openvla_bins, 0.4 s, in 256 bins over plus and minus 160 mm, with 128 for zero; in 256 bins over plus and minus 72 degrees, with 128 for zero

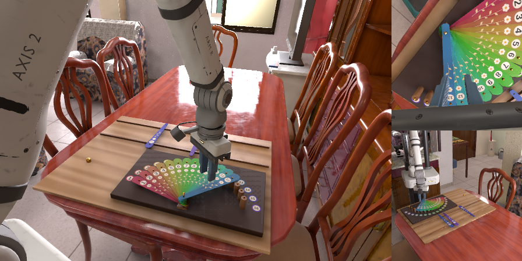R 32 112 631, -3 86 51, -53 -45 72, 27. Base. Camera 513, 3 -86 -51

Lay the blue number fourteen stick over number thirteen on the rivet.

133 87 191 129 103 113 62 128 128 128
